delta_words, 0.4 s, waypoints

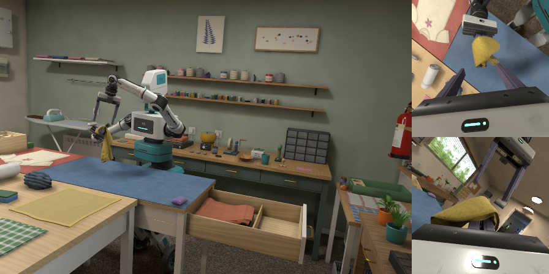R -619 323 1775, 39 -27 -88, -81 -55 -20, 5. L -608 256 1771, -24 97 4, 88 20 42, 95. Base. Camera 724, 1 17 98, 100 -8 0

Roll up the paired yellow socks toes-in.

R left 9 up 1 away 2 tipaway 4 ccw 2 tipright 15 close 4 L right 0
